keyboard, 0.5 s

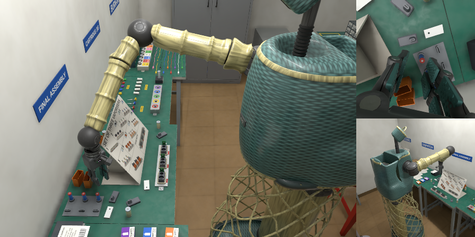R -342 949 832, 1 100 0, -65 1 -76, 35. Base. Camera 1104, 0 60 80, 100 0 0

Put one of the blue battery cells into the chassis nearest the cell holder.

> a64 f49 s16 q9
